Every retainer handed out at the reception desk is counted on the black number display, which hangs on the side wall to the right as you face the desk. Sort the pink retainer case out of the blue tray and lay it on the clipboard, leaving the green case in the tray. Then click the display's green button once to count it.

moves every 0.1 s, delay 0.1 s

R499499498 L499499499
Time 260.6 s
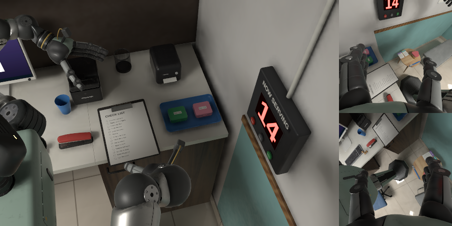C553 R496695346486587548591530472126t500425645i523574647m500574647r477574647e484660243 L440705446583548470467498406126t500576645i523426647m500426647r477426647e327724449

L503502500499499500500t500496500i500504500m500504500r500504500
L509508503498496501500t500492500i500508500m500508500r500508500
R499500499 L518515508497493503500t500490500i500510500m500510500r500510500
L527522512496490505500t500490500i500510500m500510500r500510500
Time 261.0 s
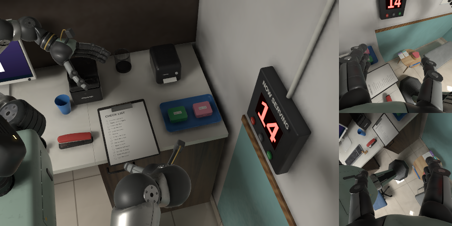C553 R496695346486587548591530472126t500425645i523574647m500574647r477574647e484660243 L443707448583548473471495404120t500570645i523432647m500432647r477432647e327724450

L533528515495488505500t500491500i500510500m500510500r500510500
L536530516494488506500t500492500i500510500m500510500r500510500
L536530516494488506500t500494500i500504500m500504500r500504500e522491523
L536531516495488506500t500494500i500504500m500504500r500504500
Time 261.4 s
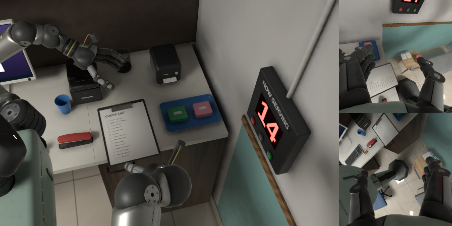C553 R496695346486587548591530472126t500425645i523574647m500574647r477574647e484660243 L459720456582554481488485402098t500560646i523444647m500444647r477444647e332719457

L535531517496489506500t500501500i500501500m500501500r500501500
L535532516496490506500t500499500i500504500m500504500r500504500
L536533517497491506500t500501499i500502500m500502500r500502500
L536533517498492506500t500497499
